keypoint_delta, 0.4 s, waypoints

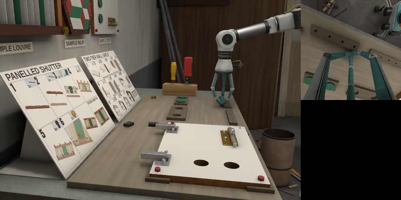R 337 318 1297, 0 100 0, -31 0 -95, 0, tips 0 -5 199, 5 3 200, -5 3 200. Base. Camera 360, 0 23 97, 100 -1 0

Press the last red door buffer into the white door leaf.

R499500500t500507498i490494496m510494495 B500500500
